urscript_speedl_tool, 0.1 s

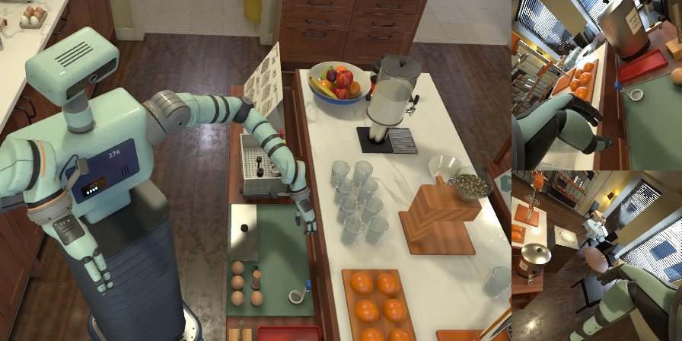R -238 684 388, 0 100 0, 66 0 -75, 81, tips 13 -10 103, 18 89 104, 3 90 105. L 222 1217 853, -1 100 1, -62 -1 79, 27, tips 13 -20 105, 18 -59 105, 4 -59 105. Base. Camera 1420, 4 74 67, 100 -5 0

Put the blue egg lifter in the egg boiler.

speedl(in_tool([0.000, 0.000, 0.000, 0.00, 0.00, 0.00]), a=5) # right
rq_move(0) # right
set_thumb([0.000, 0.000, 0.000]) # right
set_index([0.000, 0.000, 0.000]) # right
set_middle([0.000, 0.000, 0.000]) # right
speedl(in_tool([0.143, -0.170, 0.014, 0.01, -0.02, -1.29]), a=5) # left
rq_move(169) # left
set_thumb([0.000, 0.000, 0.000]) # left
set_index([0.000, 0.000, 0.000]) # left
set_middle([0.000, 0.000, 0.000]) # left
set_base([0.000, 0.000, 0.00])
